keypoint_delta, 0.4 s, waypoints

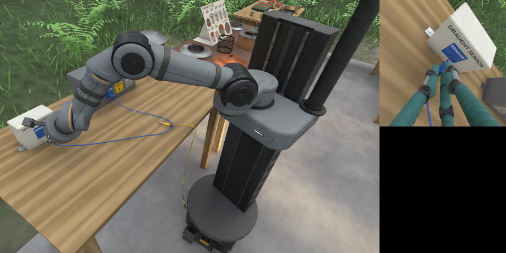R -456 600 576, -62 68 39, -59 -73 35, 15. Base. Camera 1477, 6 66 75, 100 -8 0

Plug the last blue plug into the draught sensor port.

R492498504490488505508510494 B500500500
